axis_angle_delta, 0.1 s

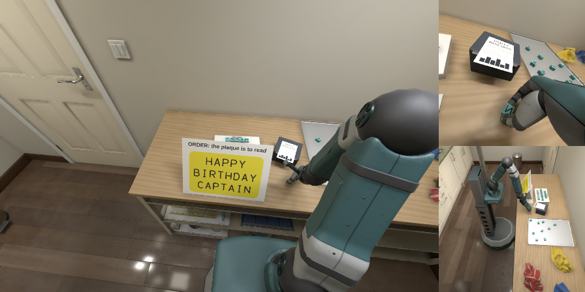R 449 -100 21, 3 30 -95, 73 -66 -19, 10, tips 15 28 124, 16 64 125, 6 44 72. Base. Camera 17 182 747, 63 7 -77, 12 -99 0

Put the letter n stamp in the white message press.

position: 0.1 0.1 1.7; gripper: 0.0; thumb: 0.1 0.9 -0.2; index: 0.2 -0.9 -0.2; middle: 0.0 0.0 -0.3
